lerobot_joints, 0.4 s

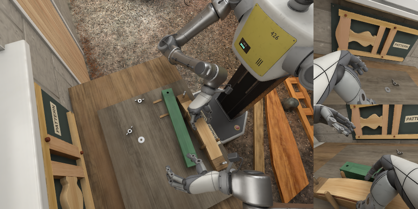R joints 50 17 -55 123 -161 86 -78, 442 177 112, 0 63 -77, 100 -1 0, 37, tips 12 13 134, 16 85 136, 7 49 68, -11 47 60. L joints 28 77 -24 102 -89 37 -131, 624 291 217, 14 -73 -67, -98 -20 0, 72, tips 11 -7 134, 25 -94 135, 6 -95 135, -11 -96 132. Torso joints 687. Base. Camera 719 318 835, -16 -40 -90, -92 39 -1
{"right_j1.pos": 50.1, "right_j2.pos": 16.6, "right_j3.pos": -55.3, "right_j4.pos": 123.0, "right_j5.pos": -160.6, "right_j6.pos": 86.5, "right_j7.pos": -78.1, "right_grip.pos": 36, "right_thumb_x.pos": 12.5, "right_thumb_y.pos": 13.3, "right_thumb_z.pos": 134.0, "right_index_x.pos": 16.4, "right_index_y.pos": 84.5, "right_index_z.pos": 135.6, "right_middle_x.pos": 6.5, "right_middle_y.pos": 48.7, "right_middle_z.pos": 67.5, "right_ring_x.pos": -10.7, "right_ring_y.pos": 46.8, "right_ring_z.pos": 60.2, "left_j1.pos": 27.5, "left_j2.pos": 76.9, "left_j3.pos": -24.3, "left_j4.pos": 102.4, "left_j5.pos": -88.7, "left_j6.pos": 37.5, "left_j7.pos": -131.3, "left_grip.pos": 69, "left_thumb_x.pos": 11.4, "left_thumb_y.pos": -6.6, "left_thumb_z.pos": 133.9, "left_index_x.pos": 24.8, "left_index_y.pos": -94.4, "left_index_z.pos": 135.4, "left_middle_x.pos": 6.3, "left_middle_y.pos": -95.2, "left_middle_z.pos": 135.2, "left_ring_x.pos": -11.5, "left_ring_y.pos": -96.3, "left_ring_z.pos": 131.5, "t1.pos": 687.0, "forward.pos": 0.0, "left.pos": 0.0, "turn_left.pos": 0.0}

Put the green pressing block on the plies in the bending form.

{"right_j1.pos": 53.6, "right_j2.pos": 21.2, "right_j3.pos": -48.1, "right_j4.pos": 121.3, "right_j5.pos": -150.4, "right_j6.pos": 82.3, "right_j7.pos": -83.3, "right_grip.pos": 48, "right_thumb_x.pos": 11.0, "right_thumb_y.pos": 5.8, "right_thumb_z.pos": 134.0, "right_index_x.pos": 16.5, "right_index_y.pos": 96.0, "right_index_z.pos": 135.6, "right_middle_x.pos": 6.5, "right_middle_y.pos": 46.4, "right_middle_z.pos": 76.4, "right_ring_x.pos": -10.7, "right_ring_y.pos": 45.5, "right_ring_z.pos": 66.8, "left_j1.pos": 27.8, "left_j2.pos": 75.3, "left_j3.pos": -26.2, "left_j4.pos": 105.4, "left_j5.pos": -91.3, "left_j6.pos": 37.5, "left_j7.pos": -130.7, "left_grip.pos": 58, "left_thumb_x.pos": 11.8, "left_thumb_y.pos": -16.1, "left_thumb_z.pos": 133.8, "left_index_x.pos": 24.8, "left_index_y.pos": -88.3, "left_index_z.pos": 135.4, "left_middle_x.pos": 6.3, "left_middle_y.pos": -90.6, "left_middle_z.pos": 135.2, "left_ring_x.pos": -11.4, "left_ring_y.pos": -90.5, "left_ring_z.pos": 131.5, "t1.pos": 688.0, "forward.pos": 0.1, "left.pos": 0.1, "turn_left.pos": 0.0}
